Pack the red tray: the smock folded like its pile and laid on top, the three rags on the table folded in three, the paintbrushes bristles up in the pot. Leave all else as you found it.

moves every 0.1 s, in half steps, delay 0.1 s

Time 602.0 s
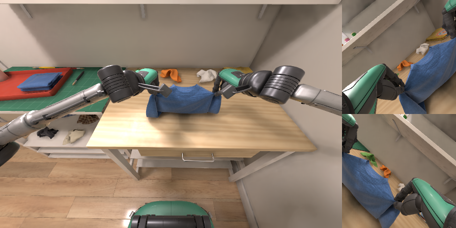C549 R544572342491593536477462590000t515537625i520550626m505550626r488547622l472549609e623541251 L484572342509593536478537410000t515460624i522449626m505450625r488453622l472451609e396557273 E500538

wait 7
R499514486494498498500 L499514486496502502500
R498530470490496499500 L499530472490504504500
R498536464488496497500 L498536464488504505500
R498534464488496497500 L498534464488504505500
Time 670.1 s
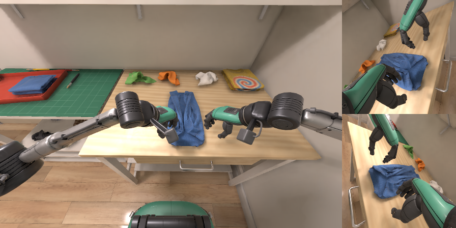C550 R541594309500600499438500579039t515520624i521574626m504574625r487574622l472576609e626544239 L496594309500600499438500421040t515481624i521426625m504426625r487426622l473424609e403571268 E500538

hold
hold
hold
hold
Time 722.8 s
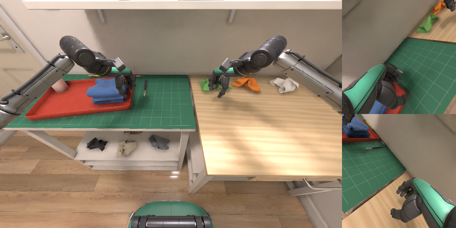C549 R548578350500600500466500594043t515518625i521576626m504576626r488576621l472578610e611550266 L453578350500600500465500406042t515482624i521425625m504425625r488424621l472422610e390556267 E500538

B501494501
B500493500
R500500500 B500492500
B500491500
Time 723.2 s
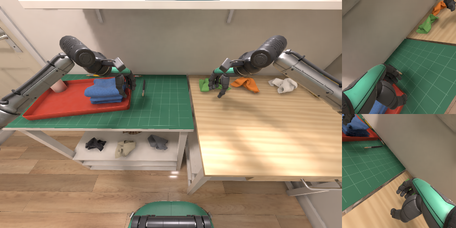C549 R548578350500600500466500594043t515518625i521576626m504576626r488576621l472578610e612550266 L453578350500600500465500406042t515482624i521425625m504425625r488424621l472422610e391556267 E500538

B501491500
B501490500
B501490500
B500489500
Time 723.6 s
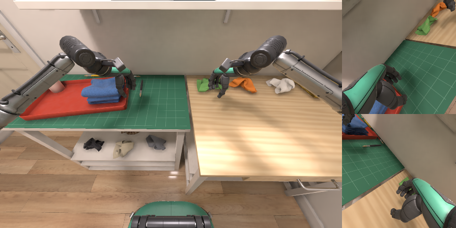C549 R548578350500600500466500594043t515518625i521576626m504576626r488576621l472578610e612550266 L453578350500600500465500406042t515482624i521425625m504425625r488424621l472422610e391556267 E500538

B500489500
B501489500
B501489500
B501489500
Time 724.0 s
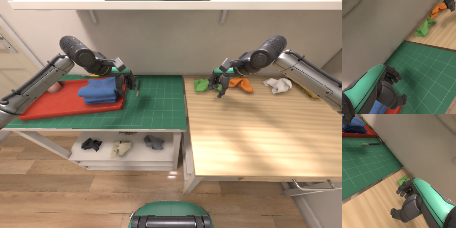C549 R548578350500600500466500594043t515518625i521576626m504576626r488576621l472578610e612550266 L453578350500600500465500406042t515482624i521425625m504425625r488424621l472422610e391556267 E500538

B500489500
B500489500
B501489500
B501490500
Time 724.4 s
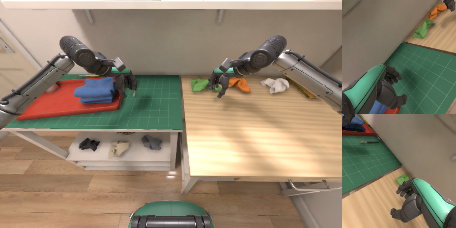C549 R548578350500600500466500594043t515518625i521576626m504576626r488576621l472578610e612550267 L453578350500600500465500406042t515482624i521425625m504425625r488424621l472422610e391556268 E500538

B501491499
B500491500
B500491500
B500491500
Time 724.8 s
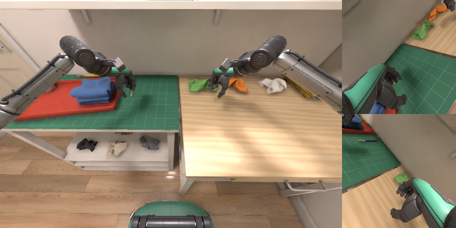C549 R548578350500600500466500594043t515518625i521576626m504576626r488576621l472578610e612550266 L453578350500600500465500406042t515482624i521425625m504425625r488424621l472422610e390556267 E500538

B501492500
B501493500
B500495500
B500495500
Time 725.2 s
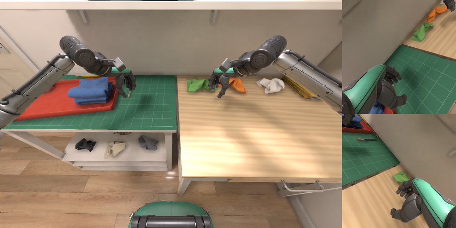C549 R548578350500600500466500594043t515518625i521576626m504576626r488576621l472578610e612550266 L453578350500600500465500406042t515482624i521425625m504425625r488424621l472422610e391556267 E500538

B500496500
B500497500
B500498500
hold
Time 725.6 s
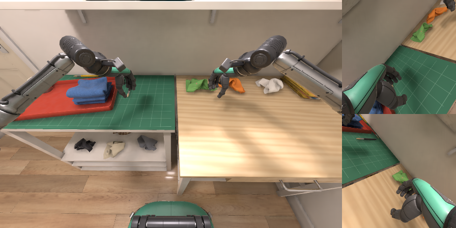C549 R548578350500600500466500594043t515518625i521576626m504576626r488576621l472578610e612550266 L453578350500600500465500406042t515482624i521425625m504425625r488424621l472422610e390556267 E500538

hold
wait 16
B498499500
B491493501
B483486502
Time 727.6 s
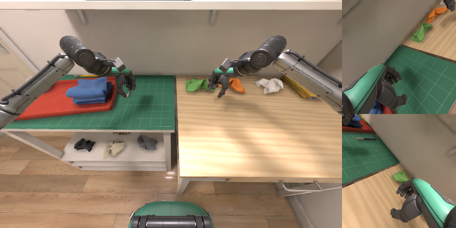C549 R548578350500600500466500594043t515518625i521576626m504576626r488576621l472578610e612550266 L453578350500600500465500406042t515482624i521425625m504425625r488424621l472422610e391556267 E500538

B478481503
B481484503
B490491502
B498492500
